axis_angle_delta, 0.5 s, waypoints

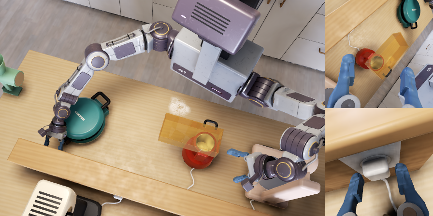R 600 -394 113, 78 18 -60, 24 -97 1, 50. L 366 245 471, 11 -58 -81, -61 -68 40, 72. Base. Camera 677 115 1322, -38 -17 -91, -53 85 6

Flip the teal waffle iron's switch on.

right position: -4.0 -1.9 1.5; rotation: 0.02 0.78 -0.62 20.9; gripper: 7.2
left position: 0.0 0.0 0.0
base: 0.0 0.0 0.0
